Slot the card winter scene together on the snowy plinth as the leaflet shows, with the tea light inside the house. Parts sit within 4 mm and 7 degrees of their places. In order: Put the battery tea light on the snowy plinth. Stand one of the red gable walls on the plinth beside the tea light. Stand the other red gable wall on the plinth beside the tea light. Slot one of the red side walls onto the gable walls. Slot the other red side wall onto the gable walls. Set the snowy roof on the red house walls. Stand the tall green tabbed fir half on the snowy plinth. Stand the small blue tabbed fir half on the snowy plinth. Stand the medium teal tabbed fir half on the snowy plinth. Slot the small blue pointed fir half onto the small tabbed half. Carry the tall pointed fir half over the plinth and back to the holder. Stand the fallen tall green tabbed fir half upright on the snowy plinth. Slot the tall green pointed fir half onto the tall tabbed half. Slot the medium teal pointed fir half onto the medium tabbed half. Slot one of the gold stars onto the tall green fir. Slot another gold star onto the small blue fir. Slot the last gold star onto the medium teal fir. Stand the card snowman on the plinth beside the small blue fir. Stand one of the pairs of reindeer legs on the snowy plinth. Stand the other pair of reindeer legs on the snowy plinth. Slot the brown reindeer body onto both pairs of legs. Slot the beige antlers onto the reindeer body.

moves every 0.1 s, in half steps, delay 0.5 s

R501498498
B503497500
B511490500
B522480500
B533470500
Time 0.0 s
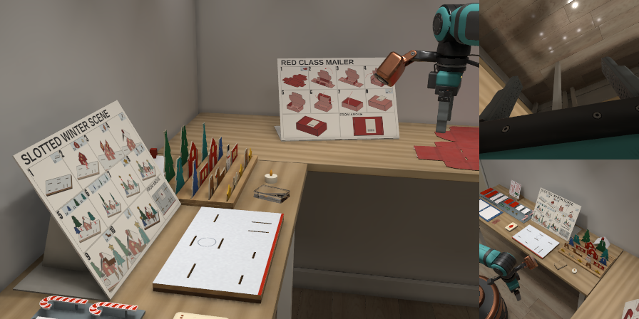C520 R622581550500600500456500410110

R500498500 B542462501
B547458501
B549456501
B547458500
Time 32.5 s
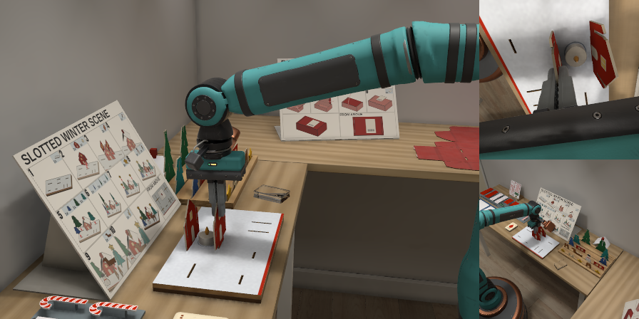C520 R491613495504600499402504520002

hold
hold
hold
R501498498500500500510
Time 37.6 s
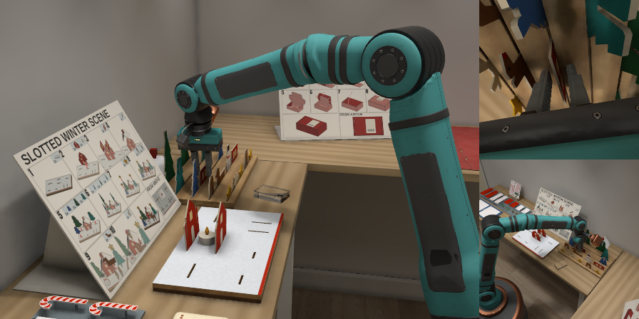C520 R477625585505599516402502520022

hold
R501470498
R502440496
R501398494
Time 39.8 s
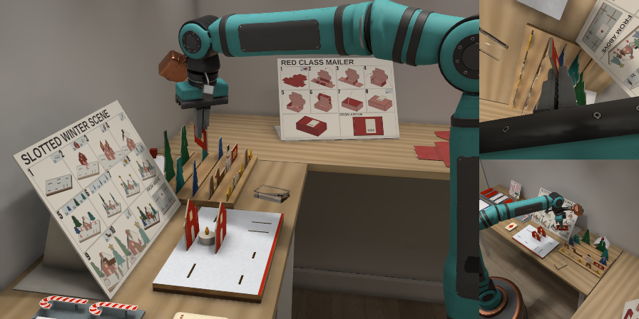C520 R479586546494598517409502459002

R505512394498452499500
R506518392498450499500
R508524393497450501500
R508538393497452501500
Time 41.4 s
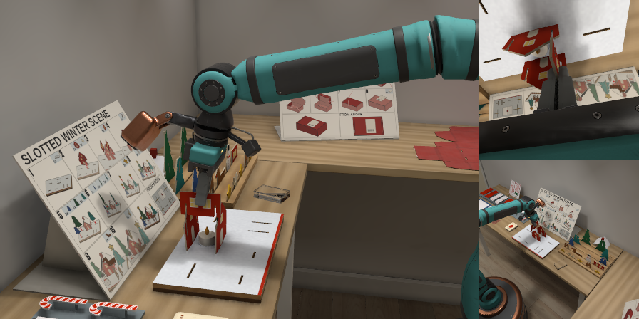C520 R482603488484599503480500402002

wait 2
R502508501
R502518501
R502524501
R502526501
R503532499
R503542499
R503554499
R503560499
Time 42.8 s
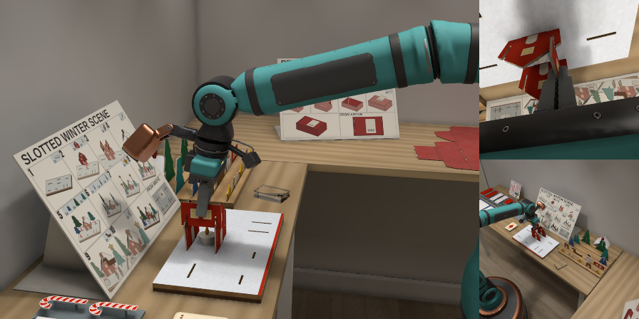C520 R483610488484599503480500402002

hold
hold
hold
hold
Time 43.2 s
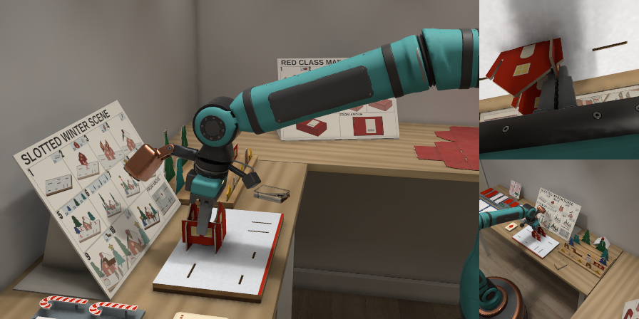C520 R483620488484599503480500402002

hold
hold
hold
hold
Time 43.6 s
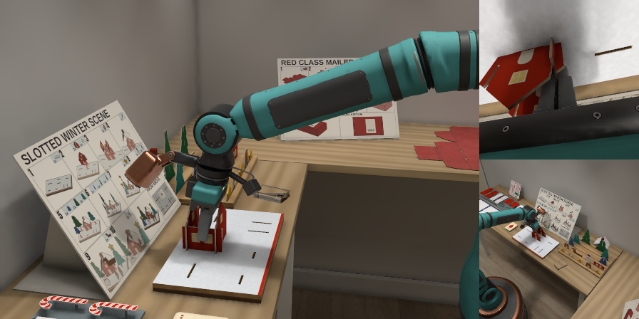C520 R483623488483599503480500402002

hold
R503500499500500500516
hold
hold
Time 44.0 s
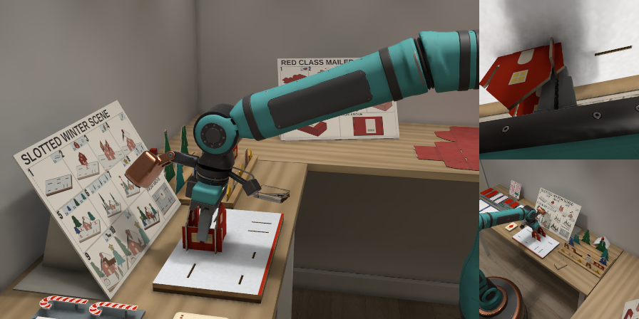C520 R483623488483599503480500402002

hold
hold
hold
R501468503
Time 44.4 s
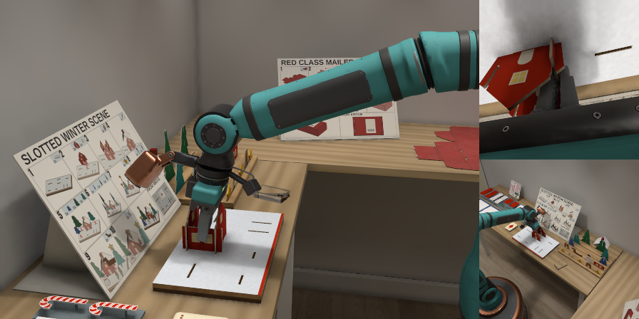C520 R483623488483599503480500402017

R501438507500502500500
R505402525500508500500
R508388548500516500500
R512394579499524497500
R514412605499532497500
R517438625498540495500
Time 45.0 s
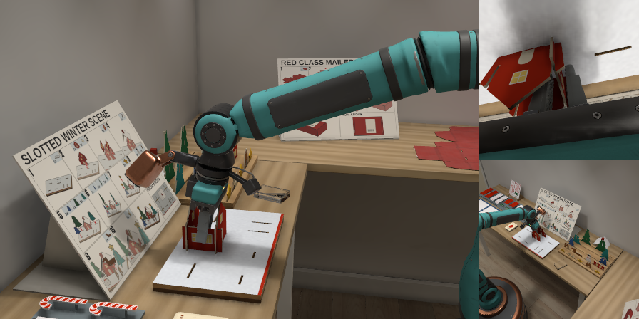C520 R483621488484599503480500402018

R519458637498544495500
R521476643498546495500
R520486645500546496500
R520496645500546496500
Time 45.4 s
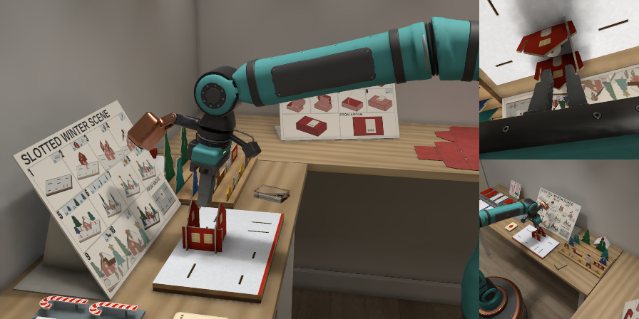C520 R484604497484599504471499404018

R520504645500546496500
R522510646497546496500
R522512646497546496504
R523514644497546496500
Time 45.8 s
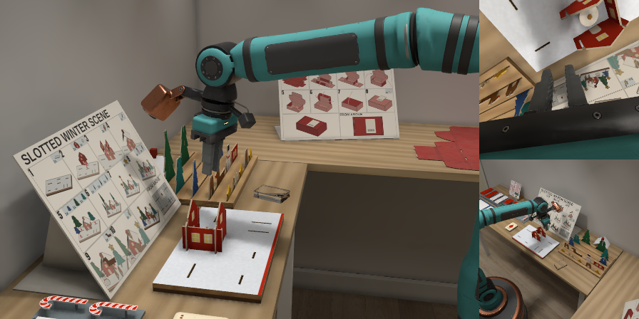C520 R486597519488599506448499415018

R521514643497546496500
R518512644497546496500
R518512644497546496500
R518514644497546496500
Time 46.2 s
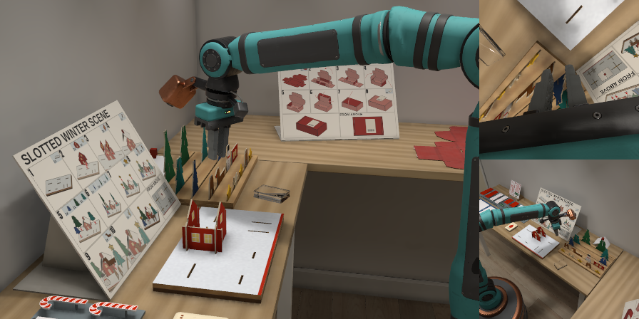C520 R488597540492599507430499429018

R521514643497546496500
R519516642496546498500
R520516640496546498500
R518520639496546498500
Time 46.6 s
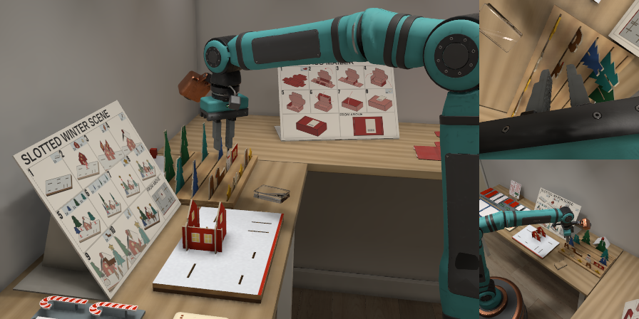C520 R492600567496600506412499453022

R518522639496546498500
R518528637496546498500
R518536632497542501500
R516544611497536501500
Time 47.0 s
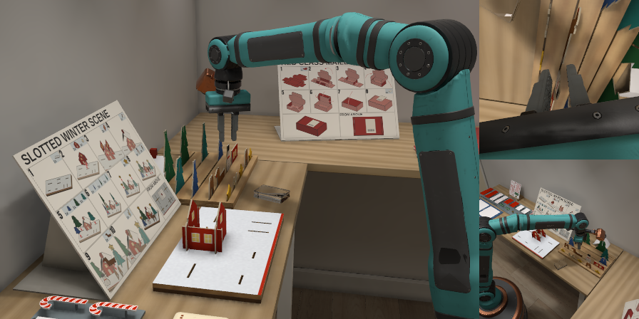C520 R494602591499600504402500478022

R512550584498528499500
R506536548500516500500
hold
R501502503
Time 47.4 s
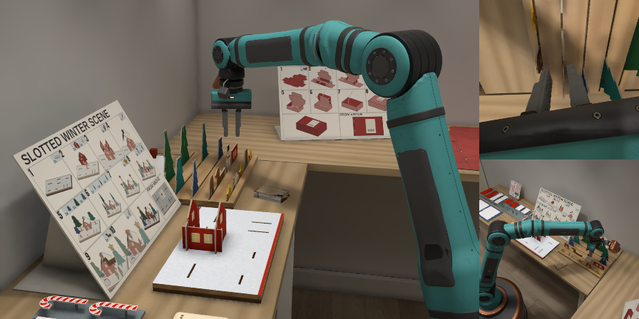C520 R497607615500600501400500505022

hold
hold
R501498498
hold
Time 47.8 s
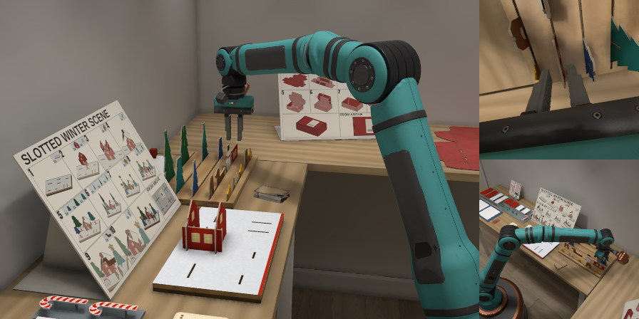C520 R498614629500600499402500520022

hold
R500496496
hold
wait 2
R501496498
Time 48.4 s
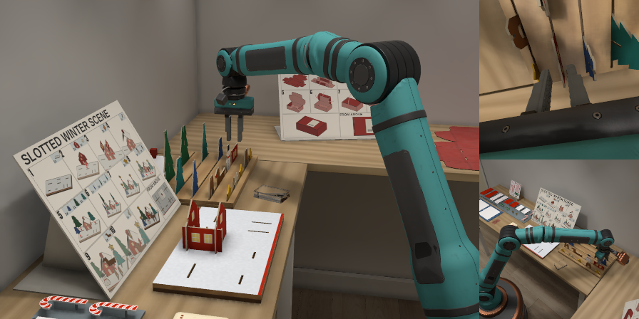C520 R498615629500600500402500520022

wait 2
R496502498498500492500
R493510501497502485500
R493528501497502485500
R498544499
R505550496
R507548495
